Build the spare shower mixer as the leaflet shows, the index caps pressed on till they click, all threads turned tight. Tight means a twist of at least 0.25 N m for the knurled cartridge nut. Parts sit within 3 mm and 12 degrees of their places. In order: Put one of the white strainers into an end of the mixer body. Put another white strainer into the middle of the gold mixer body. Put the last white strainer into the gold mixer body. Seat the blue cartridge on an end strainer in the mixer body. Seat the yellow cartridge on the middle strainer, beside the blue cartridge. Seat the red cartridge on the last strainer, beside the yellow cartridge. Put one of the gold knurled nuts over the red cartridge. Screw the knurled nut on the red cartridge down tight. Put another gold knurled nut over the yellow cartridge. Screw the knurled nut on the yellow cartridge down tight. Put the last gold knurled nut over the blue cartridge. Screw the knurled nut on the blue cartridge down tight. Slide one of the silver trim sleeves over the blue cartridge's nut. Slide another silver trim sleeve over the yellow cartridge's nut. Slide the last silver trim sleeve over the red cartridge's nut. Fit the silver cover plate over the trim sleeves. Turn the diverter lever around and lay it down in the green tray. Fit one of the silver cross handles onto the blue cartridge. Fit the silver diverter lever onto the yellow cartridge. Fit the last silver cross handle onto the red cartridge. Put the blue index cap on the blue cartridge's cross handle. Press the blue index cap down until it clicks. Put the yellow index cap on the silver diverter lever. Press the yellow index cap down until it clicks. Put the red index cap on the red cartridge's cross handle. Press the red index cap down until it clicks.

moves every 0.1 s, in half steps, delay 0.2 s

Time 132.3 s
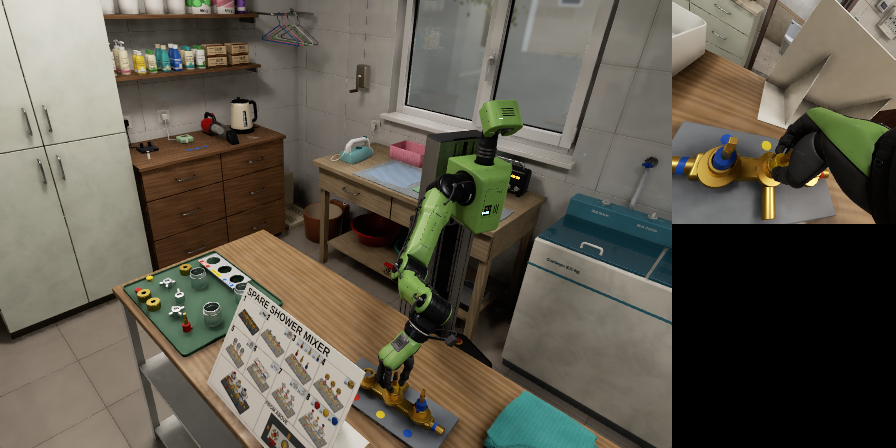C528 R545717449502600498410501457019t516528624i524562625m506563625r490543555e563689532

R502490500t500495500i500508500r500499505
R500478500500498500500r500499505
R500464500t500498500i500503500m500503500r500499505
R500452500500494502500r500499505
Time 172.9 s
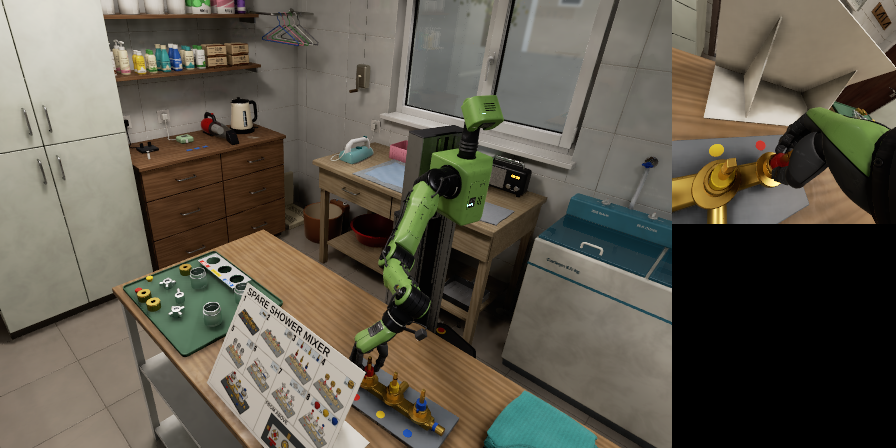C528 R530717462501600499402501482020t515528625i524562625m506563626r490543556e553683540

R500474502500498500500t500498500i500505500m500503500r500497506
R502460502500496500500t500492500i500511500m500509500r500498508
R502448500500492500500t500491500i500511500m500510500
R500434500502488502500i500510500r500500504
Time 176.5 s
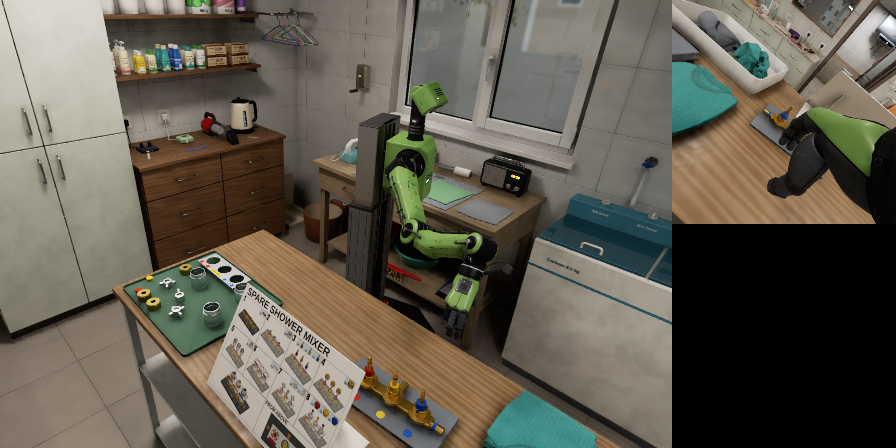C528 R592695482500600500444500417054t515512625i524581625m506581626r490540566e572672563

R500500498 B468498537
B478499527
R500502498 B488499514
R498502496500502500500 B495499502
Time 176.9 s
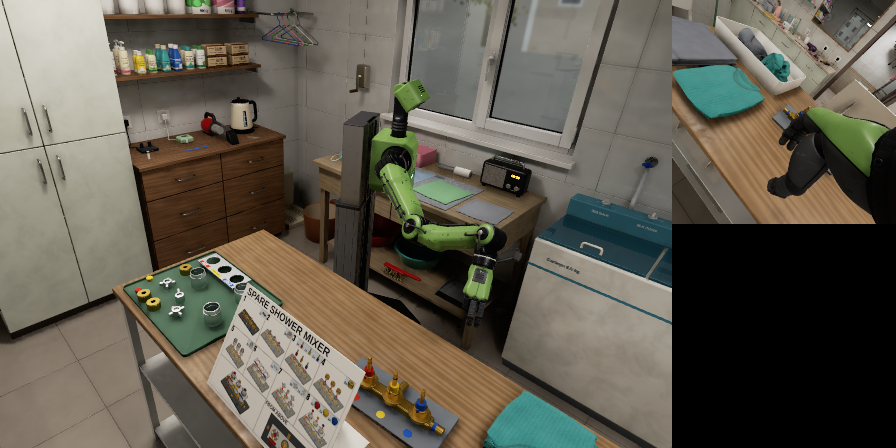C528 R606695494500600500457500410054t515512625i524581625m506581626r490540566e575672572

B495499493
B489499482
B481500471
R492496502 B474500459
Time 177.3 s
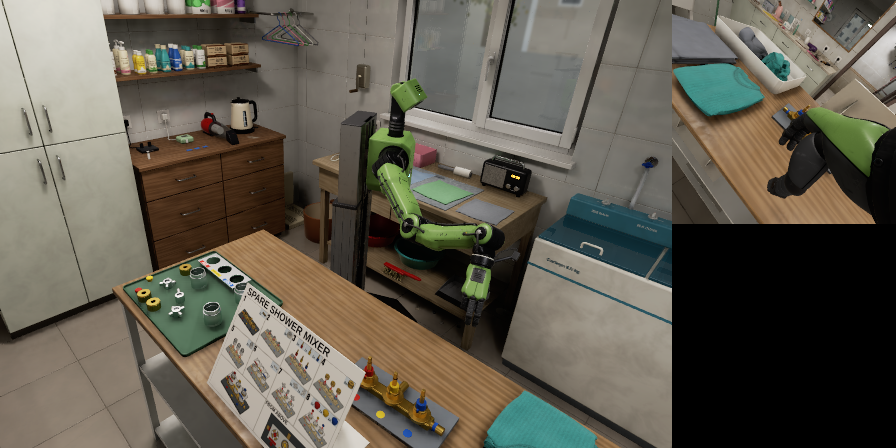C528 R602696494500600500456500410054t515512625i524581625m506581626r490540566e573672573

B468501448
B463502438
R498498500 B459502431
B455503427
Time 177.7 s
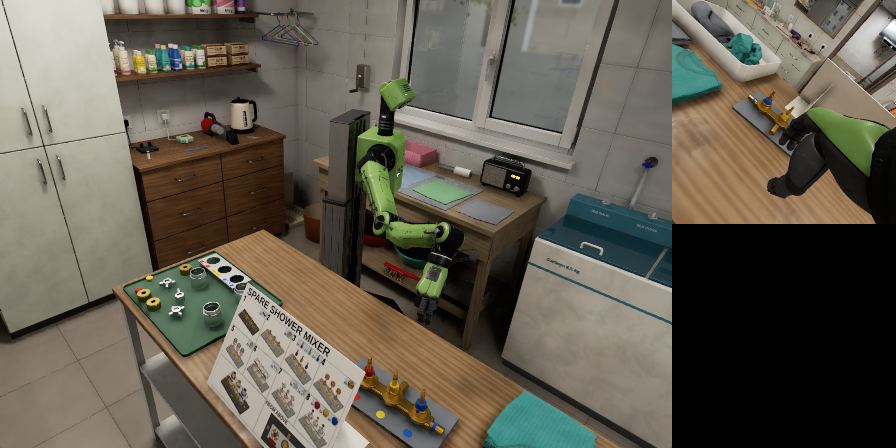C528 R566695494500600500445500416054t515512625i524581625m506581626r490540566e550672576

R498498502 B451504420
B448504416
B448504417
B447505416
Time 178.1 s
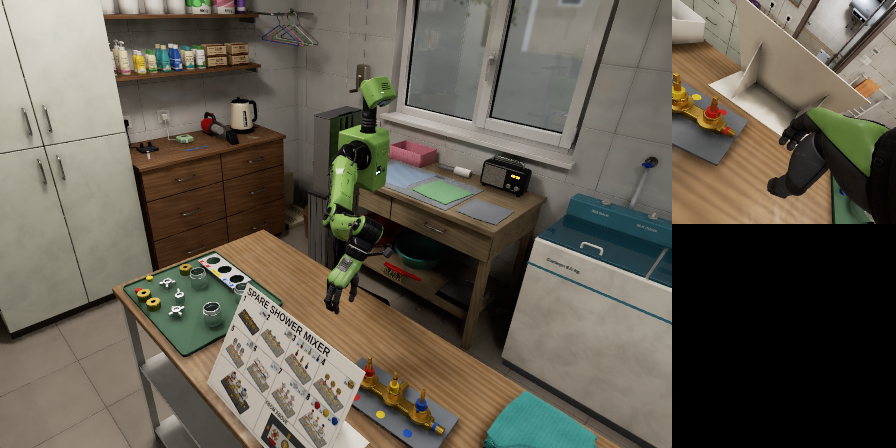C528 R503696504500600501428500430054t515512625i524581625m506581626r490540566e507672587

R502496502 B448505417
B449505422
R502498502 B452504427
B455504432
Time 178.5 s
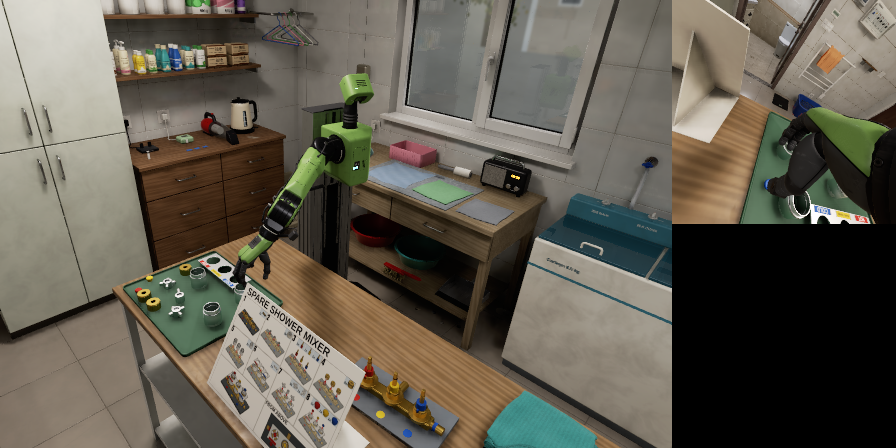C528 R436695532500600500414500450054t515512625i524581625m506581626r490540566e461672611

B459503438
R504500500 B463503446
R504500500 B470502456
B476502465
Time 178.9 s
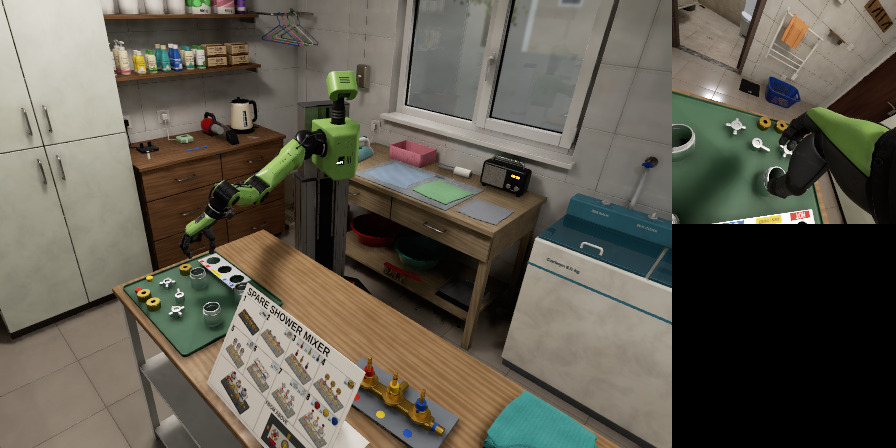C528 R388695567500600500405500468054t515512625i524581625m506581626r490540566e426671641

R506502496 B482502474
B488501484
R506500498 B495501494
R506500498
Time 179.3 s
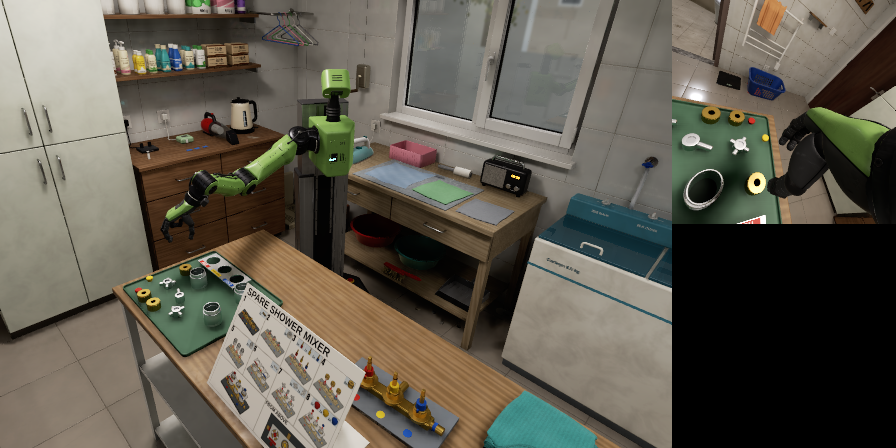C528 R367695588500600500402500478054t515512625i524581625m506581626r490540566e411672660

hold
hold
hold
hold
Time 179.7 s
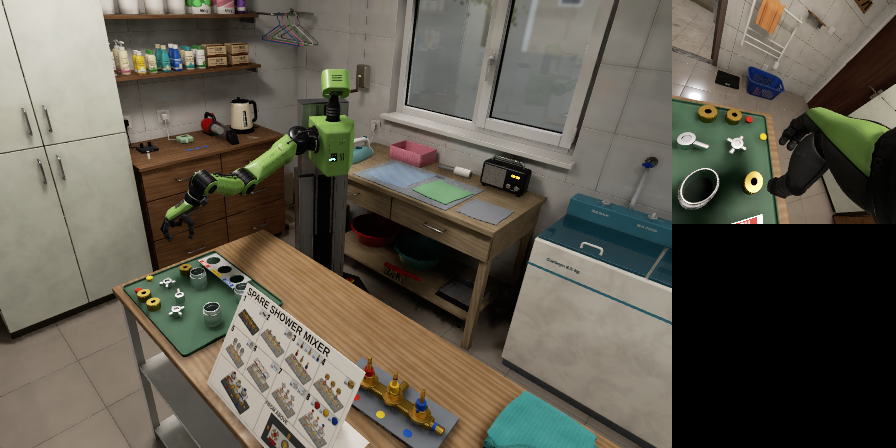C528 R367695588500600500402500478054t515512625i524581625m506581626r490540566e410672662

hold
hold
R504514502500504500500 B500500500
R508530504500506500500
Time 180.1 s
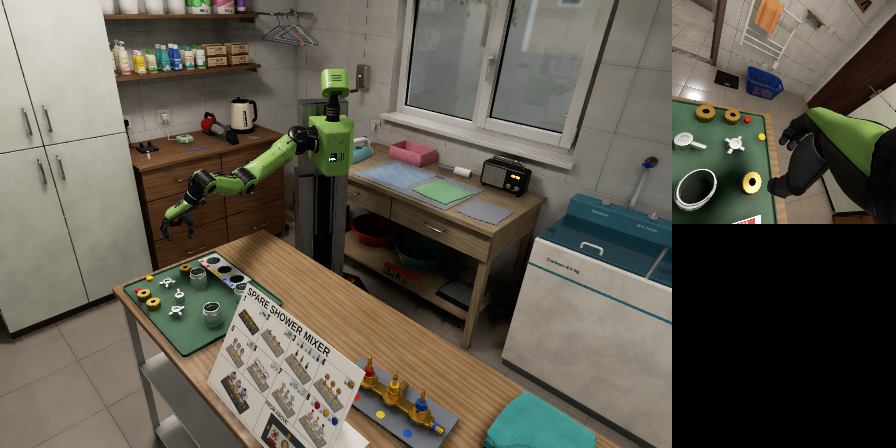C528 R367695589500600500402500478054t515512625i524581625m506581626r490540566e409672662

R508548502500508500500
R504560500500508500500
R500572500500508500500
R500580500
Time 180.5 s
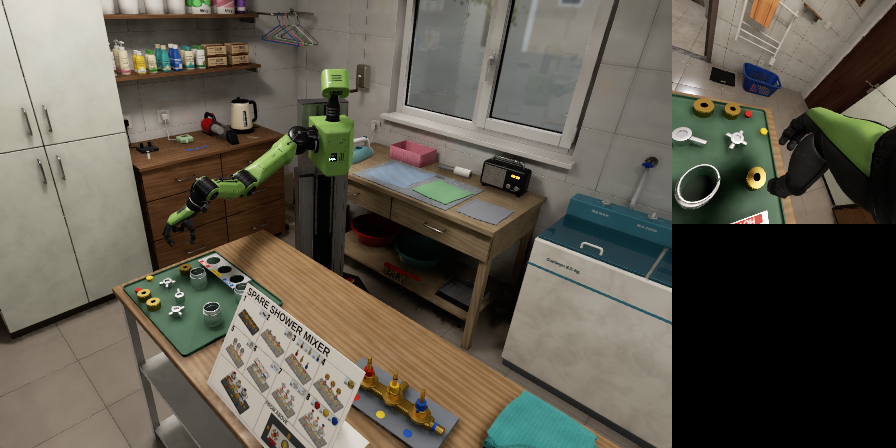C528 R368703589500600500401500483054t515512625i524581625m506581626r490540566e410675663

R500578500500502500500
R500570500
R502558500
R502544500
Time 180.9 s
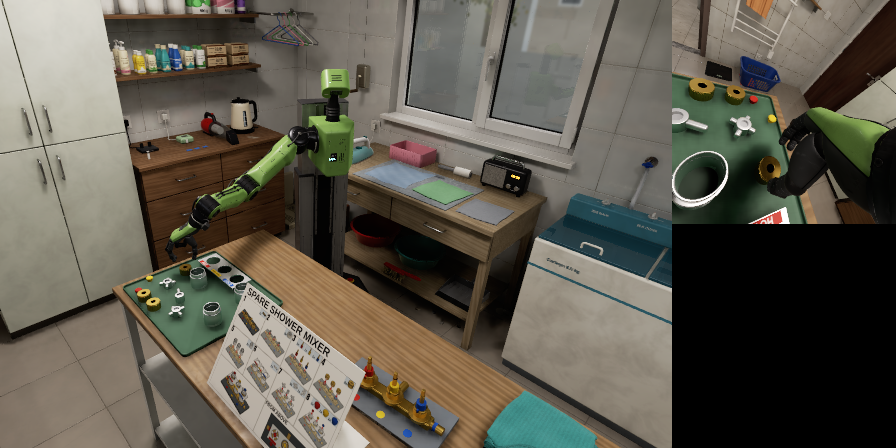C528 R368719589500600501401500486054t515512625i524581625m506581626r490540566e412680664

R500528500
R500516500500498500500
R500508500
hold
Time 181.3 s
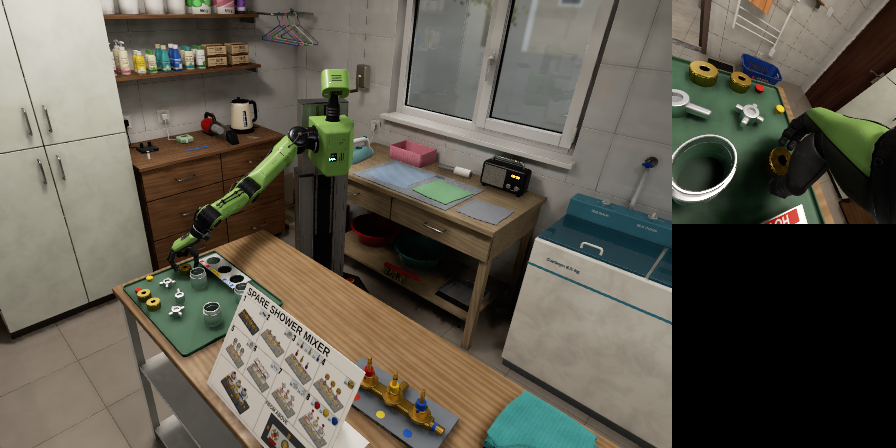C528 R368728589500600500401500486054t515512625i524581625m506581626r490540566e413683665

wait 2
Rt500505500i500495500m500494500
hold
Rt500505500i500495500m500494500
Rt500504500i500495500m500494500
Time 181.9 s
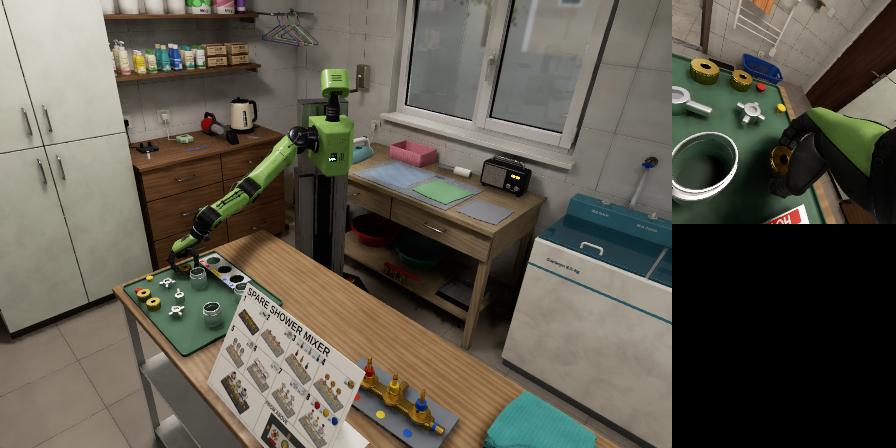C528 R368729589500600501401500485052t515513625i524580625m506580626r490540566e413683665

Rt500504500i500495500m500494500
Rt500504500i500495500m500494500
Rt500499500i500495500m500499499
Ri500494500
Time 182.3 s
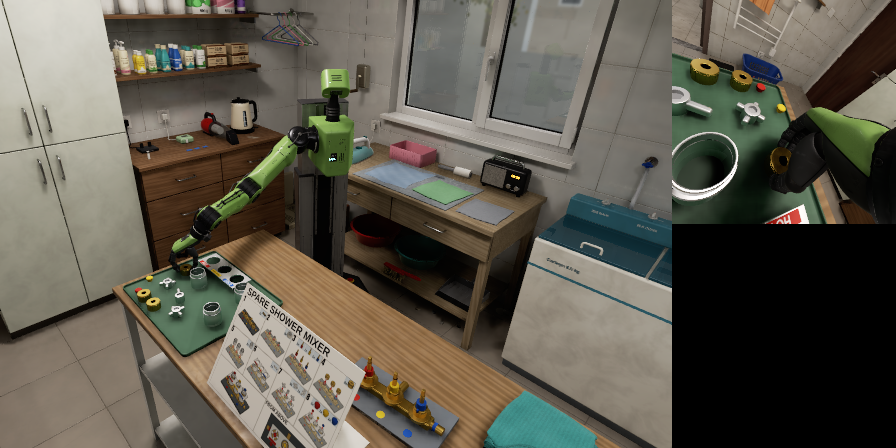C528 R368729589500600501401500485040t515518625i524573625m506573626r490540566e413683665

Rt500507498i499497499m500495498r500500499
Rt501516497i499496499m500492498r500500497
Rt501513498i499498499m500494499
Rt501513498i499496499m500494498r500500497
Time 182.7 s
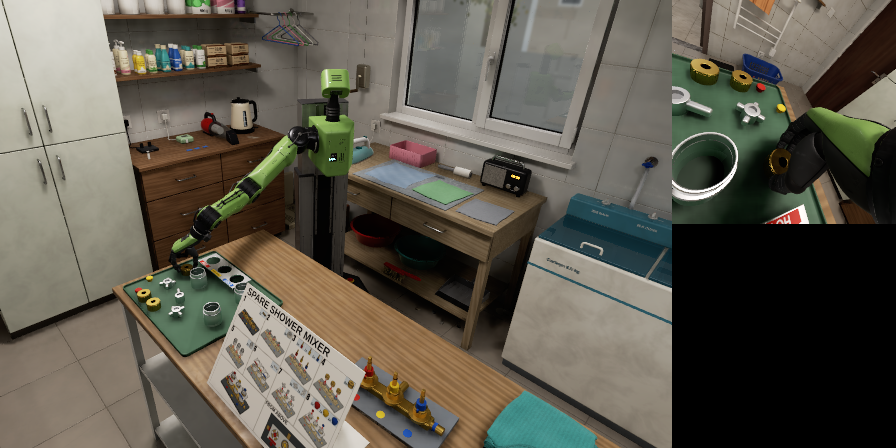C528 R368729589500600501401500485038t515517625i524569626m506571625r490540566e413683665

R500494500t501513498i499495499m500493498r500500497
R500484500500502500500
R500468500r500500497
R502454500t500513498r500501497
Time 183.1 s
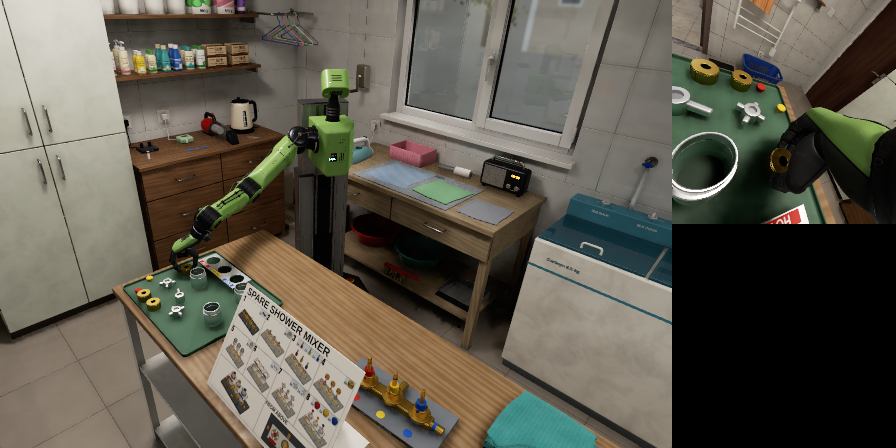C528 R368729589500600501401500485036t515519624i524570625m506571625r490540562e413683665

R500442500t500514498m499492498
R500432502t500516497i499494498r500501497
R500424500500498500500t501517496i499493498m499490497r500501498
R502420500500494500500t501518496i499492498
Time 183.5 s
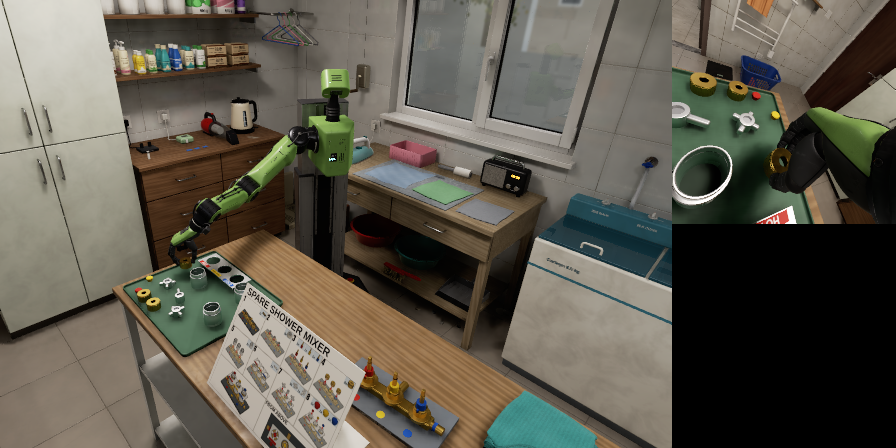C528 R368720589500600501401500486036t515519624i524570625m506571625r490541559e412681664

R508424494500490500500r500501499
R518436486500482500500r500501499
R528450476500476500500
R538466465500472500500
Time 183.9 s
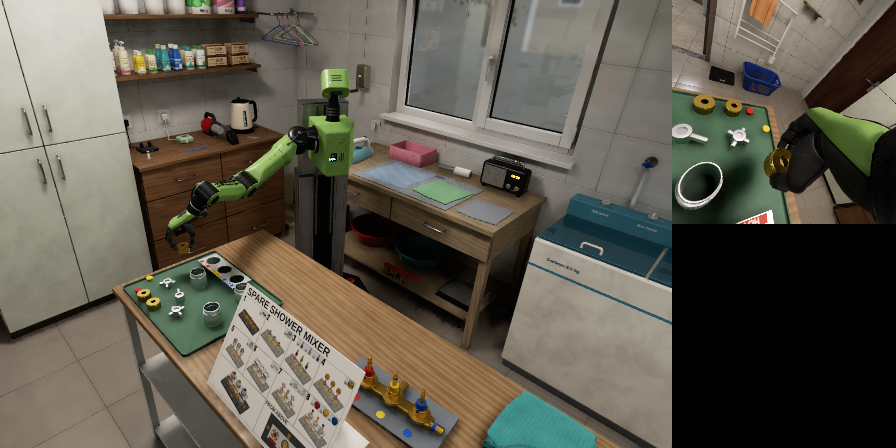C528 R368703589500600500402500482035t515520624i523570625m505571626r490542556e410675663

R543480457500468500500
R543490457500470500500
R541498461500474500500
R534500468498478500500
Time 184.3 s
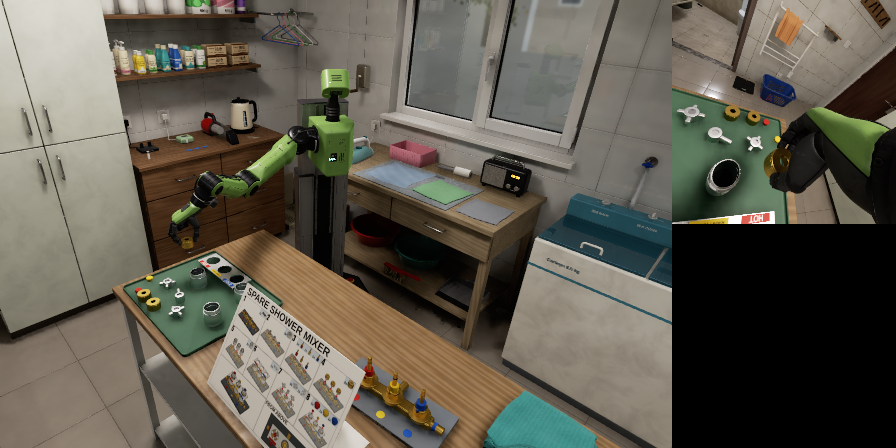C528 R376695582500600500407500462035t515520624i523570625m505571626r490543556e414673660

R524498476498486500500
R510498490500494500500
R502498498500498500500
hold
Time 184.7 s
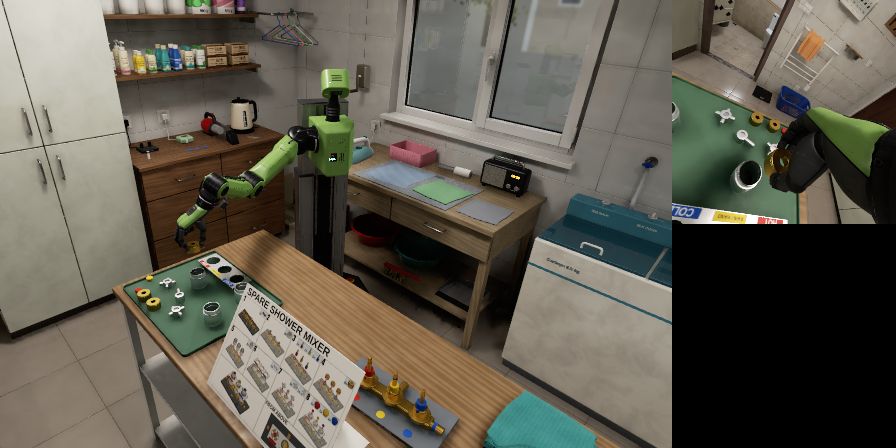C528 R383695575500600500415500448035t515520624i523570625m505571626r490543556e418673657

hold
Rt500517496 B503500504
B510500517
B520501533
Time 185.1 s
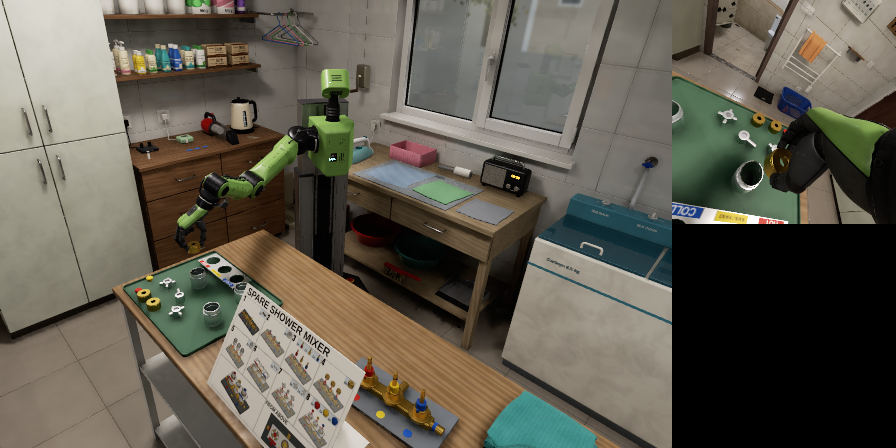C528 R383695575500600500415500447035t515520624i523570625m505571626r490543556e418672656

R508504494 B530501548
R510504494 B537502558
R506502498 B540502564
B541502565
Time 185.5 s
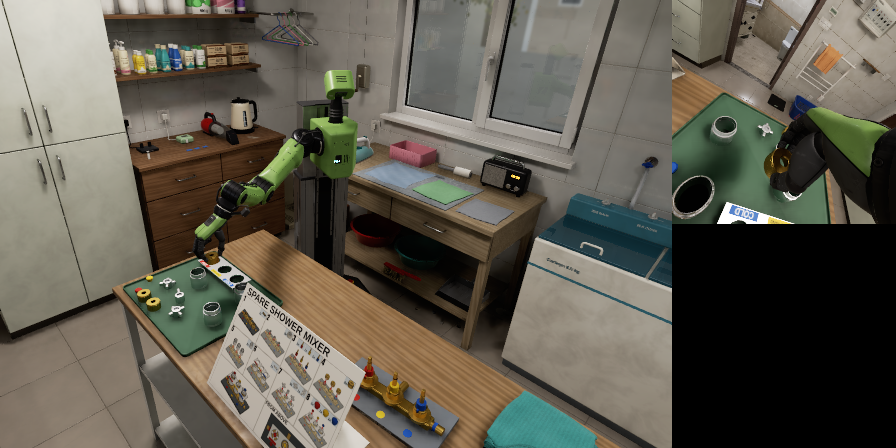C528 R408695554500600500422500438035t515520624i523570625m505571626r490543556e431672642

B538502560
Ri500493499m501489496 B531501551
B522501536
R494494504 B512500519
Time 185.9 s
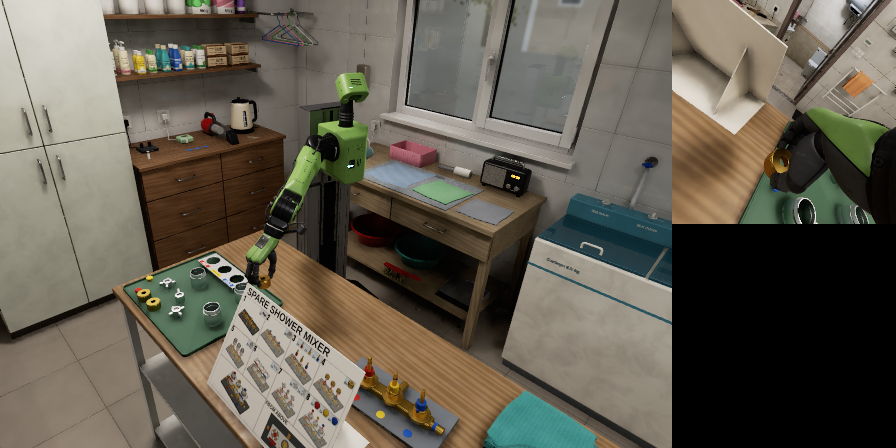C528 R456696526500600500435500424035t515520624i523570625m505571626r490543556e461673617

R492494504 B507500506
B511500501
B523500503
B536500506
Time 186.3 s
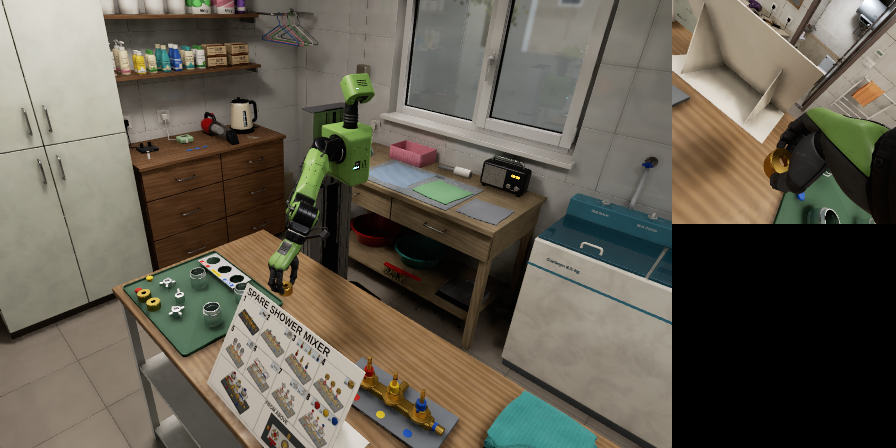C528 R468695520500600500439500421035t515520624i524569625m507570625r490543556e473673609

R508504494 B546500507
B554501508
B560501509
B564501508
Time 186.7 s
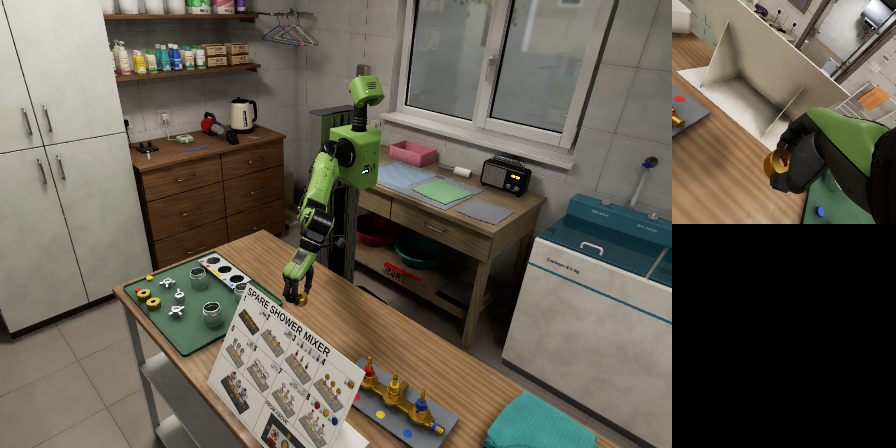C528 R483695506500600500440500420035t515520624i524569625m507570625r490543556e484672597

B565500507
B564500508
B560501510
B554501510
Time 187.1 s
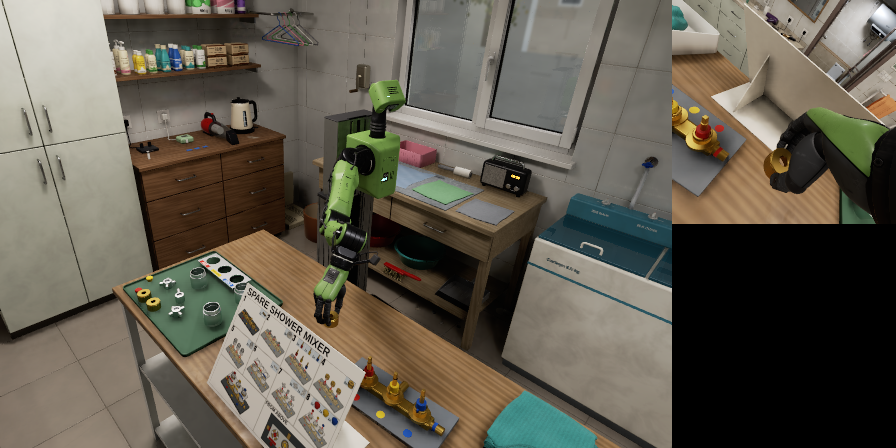C528 R506695484500600500442500418035t515520624i524569625m507570625r490543556e504672576

B546500506
Rt502518497m499489496 B536500503
B524500503
B513500502
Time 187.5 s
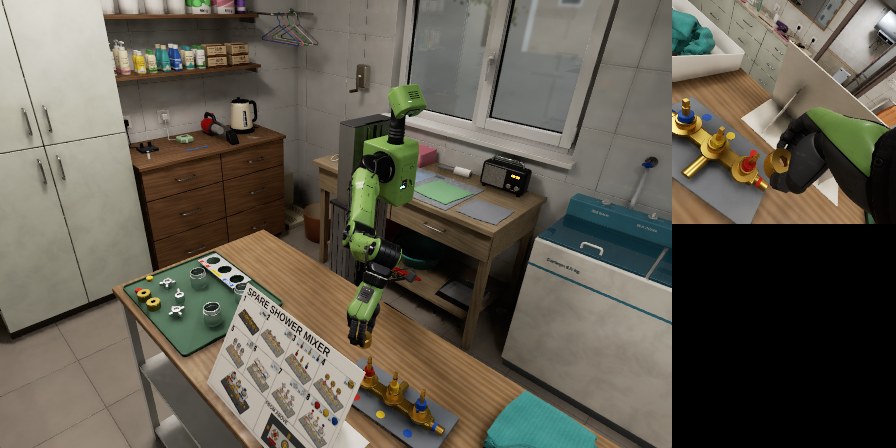C528 R527695467500600500444500417035t515520624i524569625m507570625r490543556e523672557

hold
hold
hold
hold
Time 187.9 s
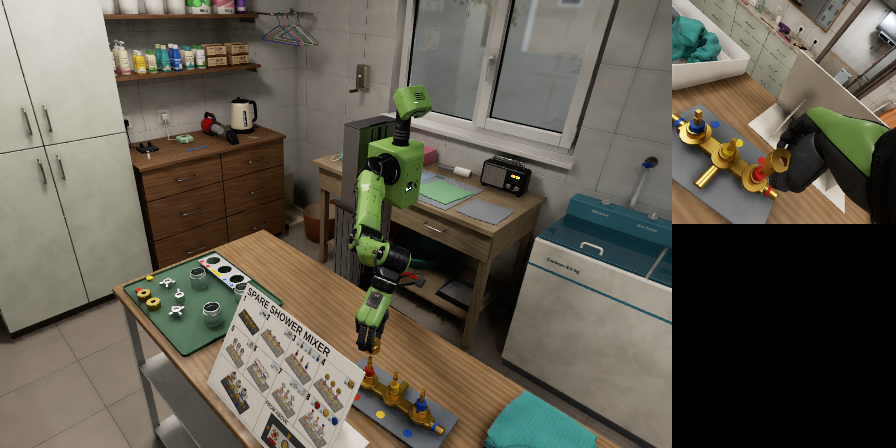C528 R530695463500600500444500417035t516520625i524569625m506570625r490543556e529672552

R502502498 B500500500
R502512494500498500500
R502526490500496500500
R502536490500498500500
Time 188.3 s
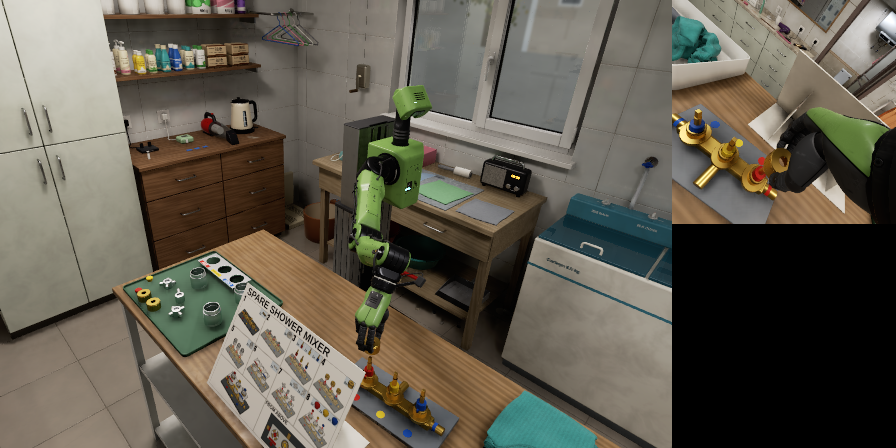C528 R530696463500600500445500417035t516520625i524569625m506570625r490543556e529672552

R500540496500502500500
R500530500
R500518502
R500508502
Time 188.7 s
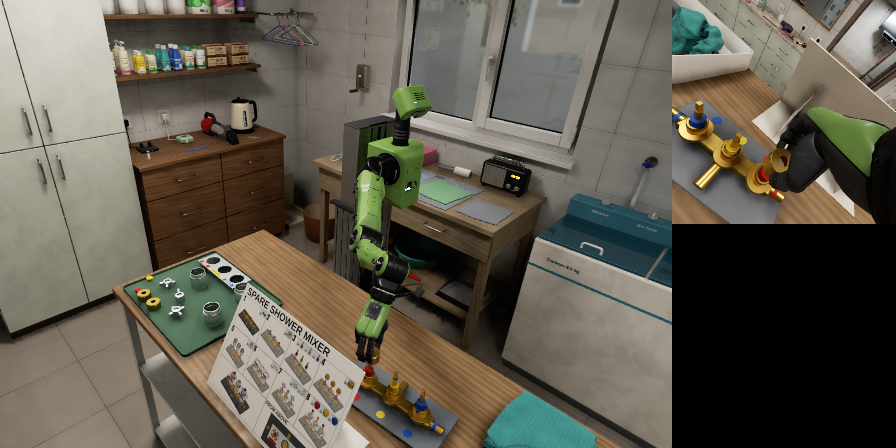C528 R530703461500600500445500417035t516520625i524569625m506570625r490543556e530674553

hold
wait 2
R500498500500502500500
R498500502
R498502502500502500500
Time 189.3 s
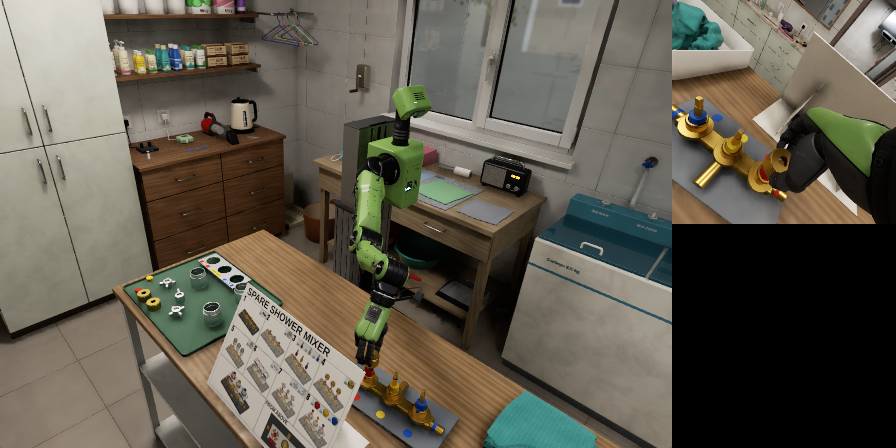C528 R530705462500600500445500417035t516520625i524569625m506570625r490543556e529675553

R498506500
R500510500
R500510500
R500510502
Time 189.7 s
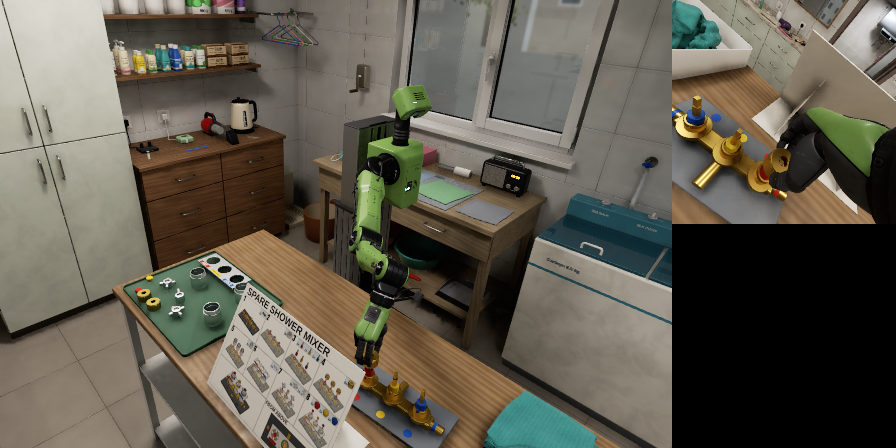C528 R530706462500600500444500417035t516520625i524569625m506570625r490543556e529675553

R500510502500502500500
R502510500
R502510500
R500510500
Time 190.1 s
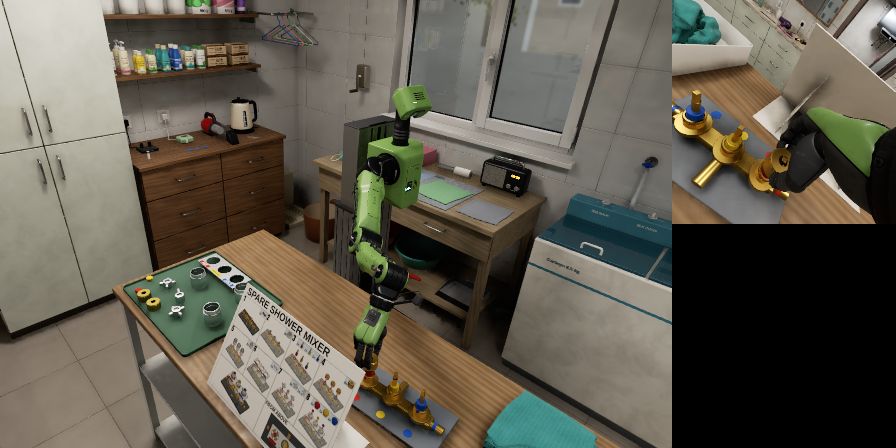C528 R530708462500600500443500418035t516520625i524569625m506570625r490543556e529676553

R500510500
R500510500
R502510502
R502510502
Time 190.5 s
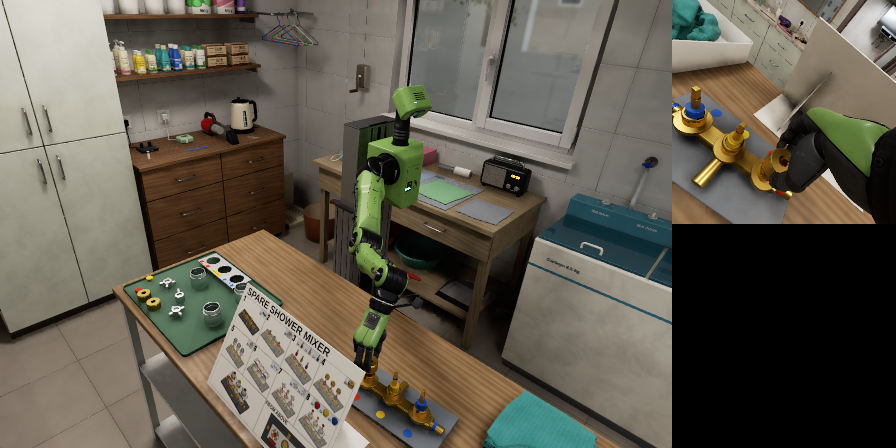C528 R530711462500600500443500418035t516520625i524569625m506570625r490543556e529677554

R500510500
R500510500
R500510500
R500510502
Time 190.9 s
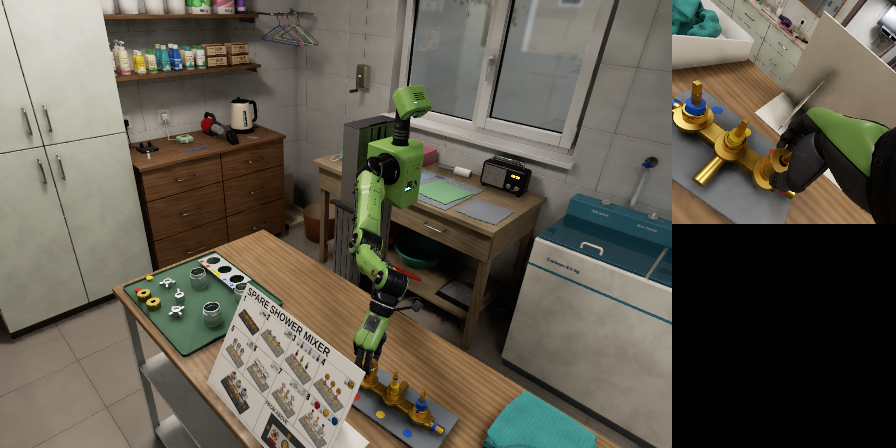C528 R530713462500600500443500418035t516520625i524569625m506570625r490543556e530678554

R500510502498502500500t500518496i498494498
R502506500
R502504502500500500500
hold
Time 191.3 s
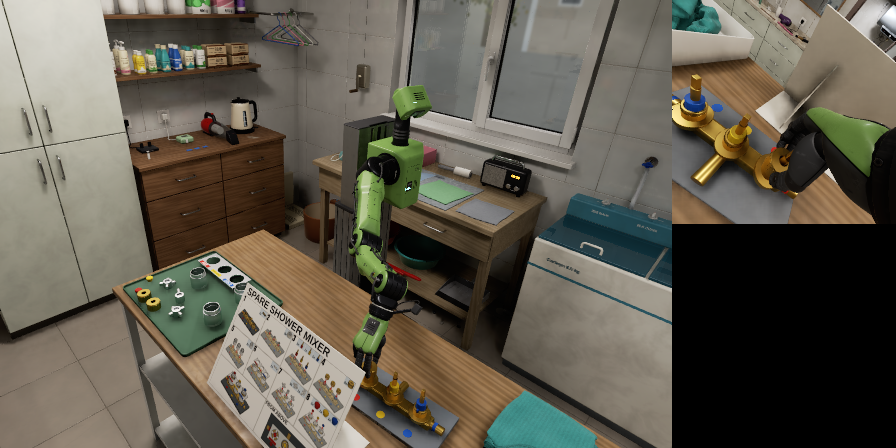C528 R530715462500600500443500418035t516520625i524570625m506570625r490543556e529679554

hold
R500504500t500515497i499494500m500489497
Rt500505500i499504502m500496498r500498504
Rt499489502i500518503m500511502r500495527
Rt500476500i499528500m499520501r498519558
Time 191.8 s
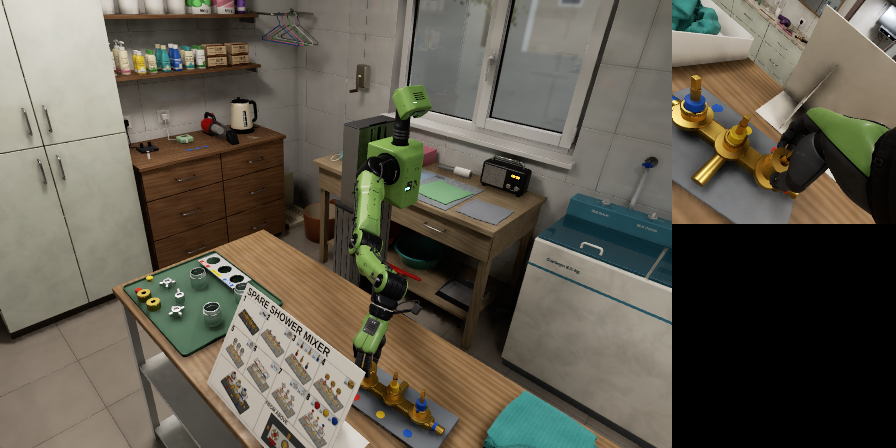C528 R530715462500600499443500418036t515520624i524570626m506571625r490543556e529679554

Rt500472498i498529497m499526501r497555561
Rt501480498m498526499r498569538
Rt500488498i499509498r498551509
Rt500494499m499509499r500517499
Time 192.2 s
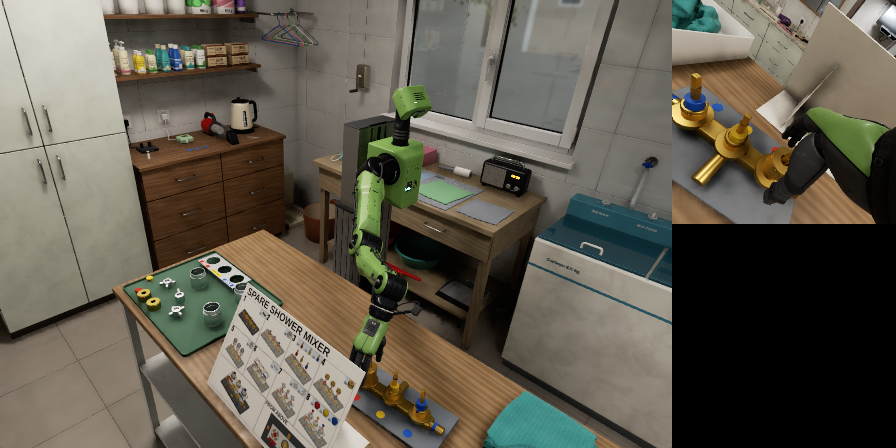C528 R530716461500600500443500418085t515497625i522600626m505593627r487571620e529679554

Ri500501500r500506499
hold
R518500502500496500500t500503501i500498501m500499500r501500500
R550502505500488500500t500508502i500495501m500498500
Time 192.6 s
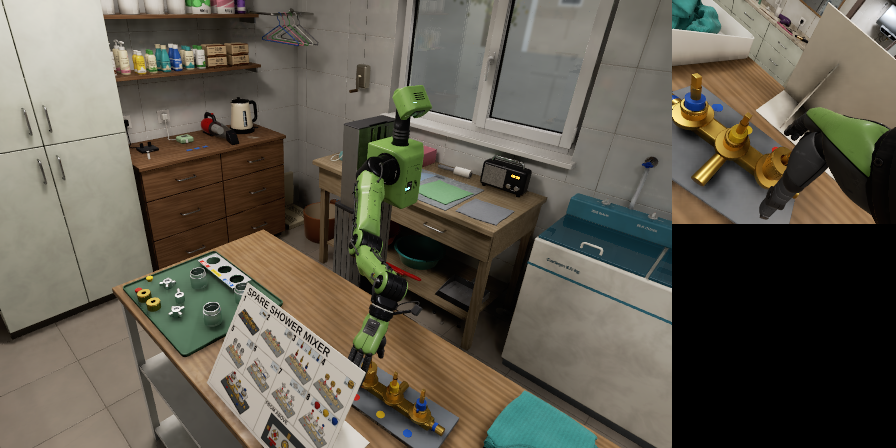C528 R530716462500600500443500418096t515488623i521605624m504606625r487605622e529679554

R568502511500484500500t500501500i499500500m499500500r500496500
R564500515500486500500t500506502i500497501m500496500
R534500518500496500500t500501500i500502499m500497500
R492500516500510500500i500498500m500495500r500497500
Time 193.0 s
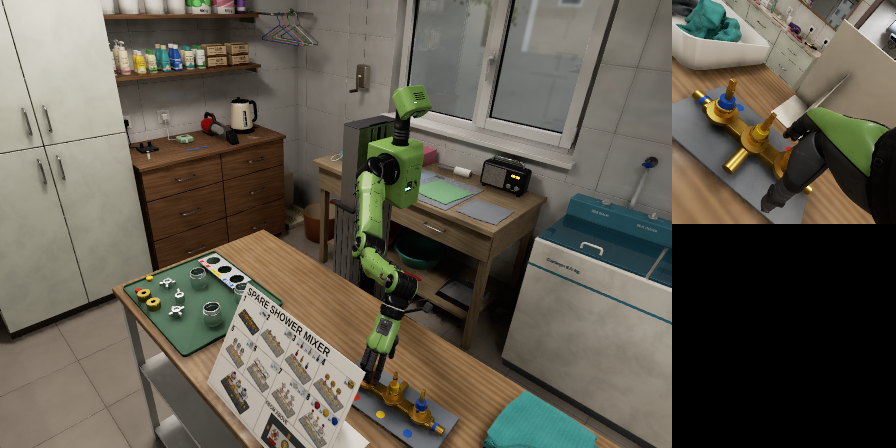C528 R540716463500600500450500414096t515493624i521601626m504605625r488603622e532681555

R464500517502520500500t500503500m500495500r500499500
R454498521502524500500i500501499
R456498529500528500500t500504500i500498498m499500500
R461498537500530500500t500501500i500506498r499498501
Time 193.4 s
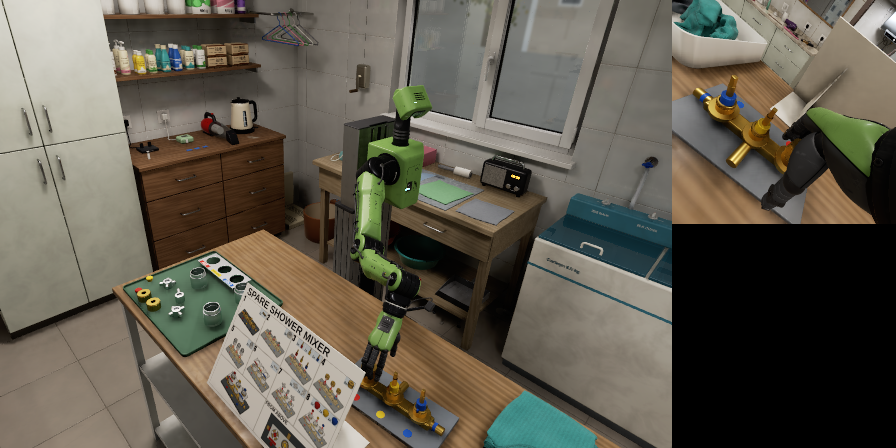C528 R539717466500600500444500417089t515496625i521596627m506603625r489606620e531684557

R468498520t500505501i497498500m499495501r500498501
R476496480500496500500t500511502i497491503m500495501r500497501
R491498458500480500500r500498500
R511502462500476500500t500513500i500492502m500495500r500499500
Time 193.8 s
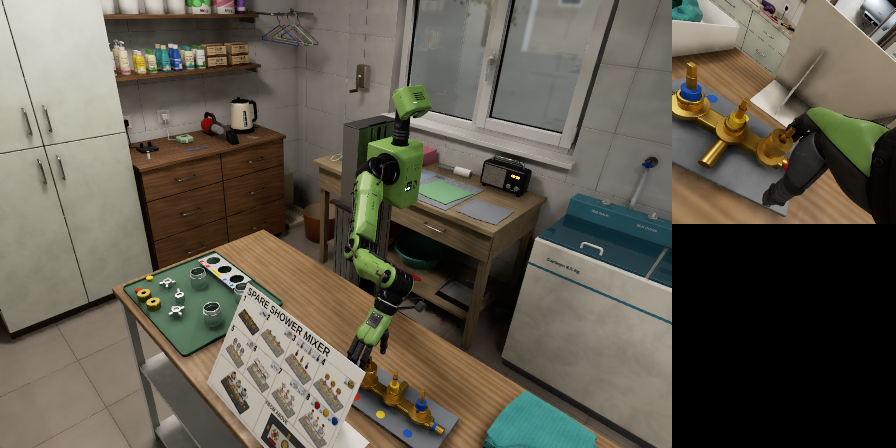C528 R532716469500600500433500426087t515500625i521602625m504601626r487603622e526685558

R526500472500478500500t500510499i500494501r500499500
R530498478500478500500t500491497i500498498m500497499r500494500
R538498487498480500500t499492498i500496498m500496499r500489500
R548500503498486500500t500493499i500496498m500495500r500489500
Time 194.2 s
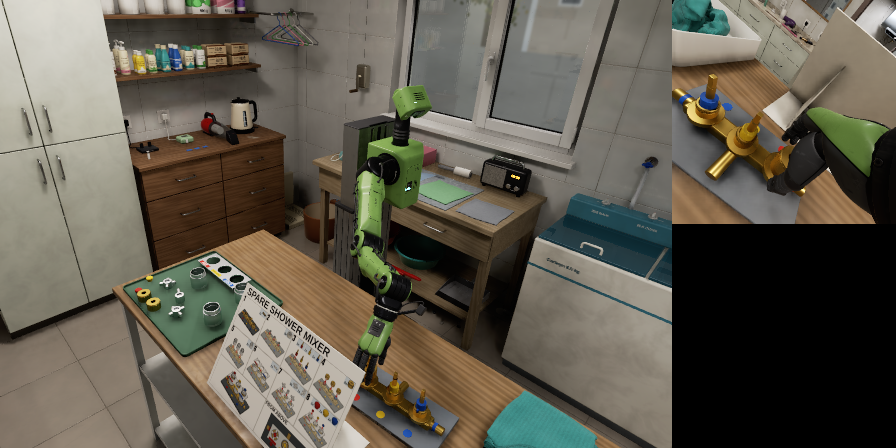C528 R534716461500600500447501415064t515515626i521592627m504595626r487601622e531680555

R530500514500498500500t500502500i500498499m500495500r500490500
R490500516500512500500t500503500i500496500m500495500r500496500
R460498519500522500500t500504500i500495500m500495500r500501500
R450500523500526500500t500504500i500494500m500495500r499501500
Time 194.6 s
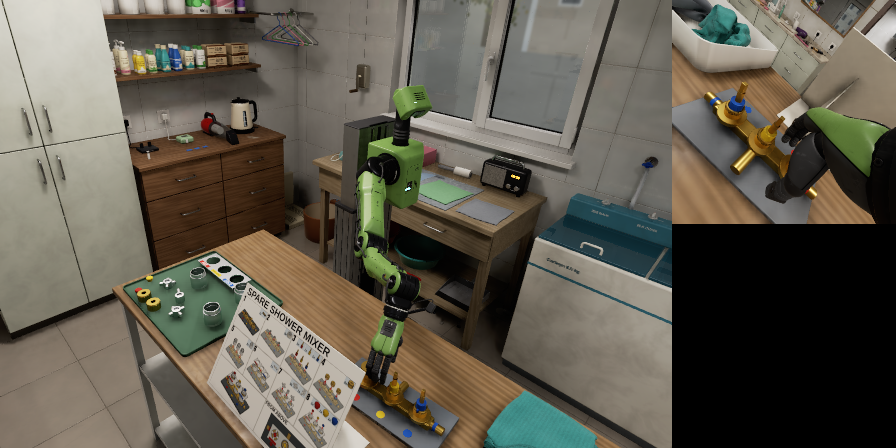C528 R541716462500600500452500412068t515507624i521588625m504590625r488591622e534681555

R454498529500528500500t500504500i500495500m499500500r499500500
R461500537502530500500t500501500i500499500m499499500r499500500
R470500518502518500500t500505500i499493500m499498500
R482498480502494500500t500511499i498487500m500498500r500499500
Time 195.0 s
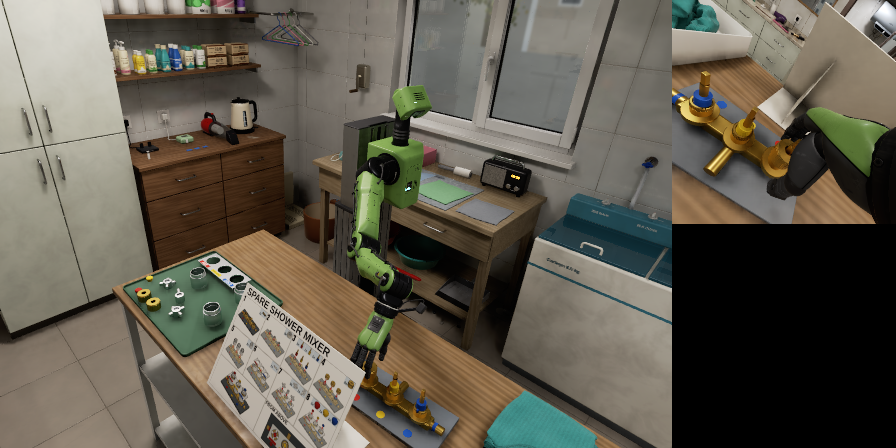C528 R532716466500600499437499422063t515511624i522589625m504589625r488592622e529683556

R497498460500478500500t501516498i499486499m500496499r500498500
R517500464500474500500t501515498i500488499m500493499
R530502474500476500500t500493500i500502500m500493500r500489500
R534498478498478500500t501491501
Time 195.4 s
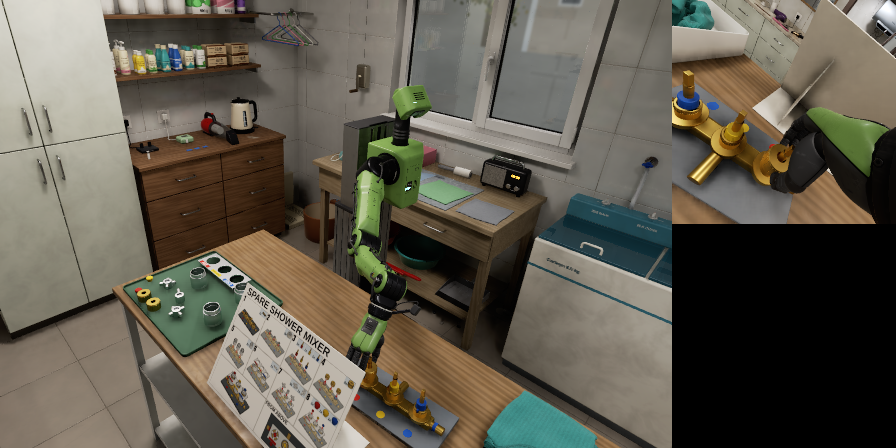C528 R530716462500600500442500419046t514520624i521576625m504586625r487591622e529680555

R540500487498482500500t501489501i500507501
R550500505500488500500t500495500
R534498520500500500500t501500500
R492498522500514500500t500502500
